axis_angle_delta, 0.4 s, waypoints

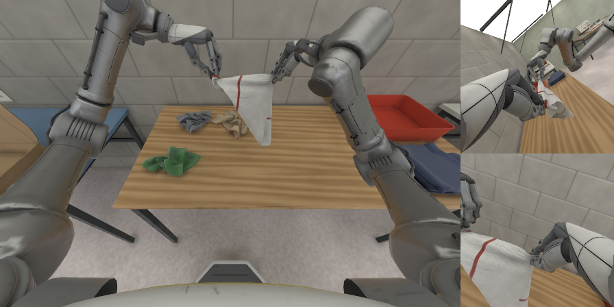R 641 -144 412, 34 35 -87, 93 0 36, 10, tips 18 46 134, 27 55 136, 7 88 136, -11 89 132. L 636 51 431, 1 -44 -90, -3 90 -44, 0, tips 17 -39 135, 25 -54 136, 9 -55 137, -12 -51 131. Base. Head 0 49. Camera 135 0 623, 66 0 -75, 0 -100 0

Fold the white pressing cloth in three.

right position: 0.0 1.2 -2.9; rotation: 0.69 0.46 0.57 11.1; gripper: 0.0; thumb: 0.4 3.2 -1.7; index: -0.9 -2.3 -1.2; middle: 0.0 0.0 0.0; ring: 0.1 0.0 0.0
left position: -0.9 0.3 0.9; rotation: -0.27 0.13 -0.95 6.5; thumb: 0.5 -3.8 -1.8; index: -0.7 2.2 -1.1; middle: -0.4 1.3 -0.7; ring: 0.0 -0.1 0.0
base: 0.0 0.0 0.0
